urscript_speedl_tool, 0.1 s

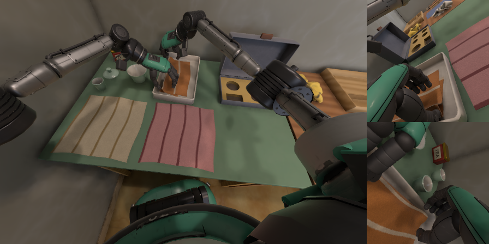R -34 370 588, 12 90 41, -98 3 21, 41, tips 15 19 124, 21 74 125, 4 75 126, -13 75 122, -28 77 109. L -49 383 398, 20 98 -2, -98 20 -5, 47, tips 15 -13 124, 21 -75 126, 4 -75 126, -12 -75 122, -27 -76 109. Base. Head -15 47. Camera 421, 5 87 50, 100 -6 0

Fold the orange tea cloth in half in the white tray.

speedl(in_tool([-0.009, 0.017, -0.042, -0.17, 0.08, 0.09]), a=5) # right
rq_move(147) # right
set_thumb([0.000, 0.000, 0.000]) # right
set_index([0.000, 0.000, 0.000]) # right
set_middle([0.000, 0.000, 0.000]) # right
set_ring([0.000, 0.000, 0.000]) # right
set_little([0.000, 0.000, 0.000]) # right
speedl(in_tool([-0.005, 0.032, -0.007, -0.40, -0.03, 0.01]), a=5) # left
rq_move(136) # left
set_thumb([0.000, -0.030, -0.008]) # left
set_index([0.000, 0.000, 0.000]) # left
set_middle([0.000, 0.000, 0.000]) # left
set_ring([0.000, 0.000, 0.000]) # left
set_little([0.000, 0.000, 0.000]) # left
set_base([0.000, 0.000, 0.00])
set_head([0.00, 0.00])
